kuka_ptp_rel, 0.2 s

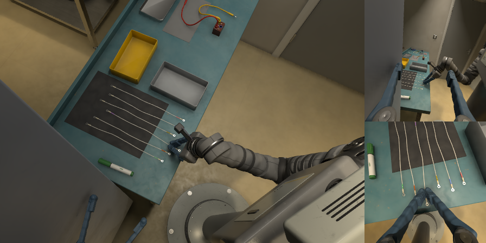R joints 7 -1 -46 122 36 -122 -121, 405 58 14, 45 24 -86, 46 -89 0, 0. L joints -21 21 60 135 -90 107 -80, 289 319 291, 54 -84 -7, -84 -54 1, 124. Camera 209 253 1075, 23 -25 -94, -56 -83 8

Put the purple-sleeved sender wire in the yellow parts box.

R: PTP_REL {A1 -1.60, A2 1.58, A3 -0.50, A4 2.63, A5 0.08, A6 -0.26, A7 0.01}
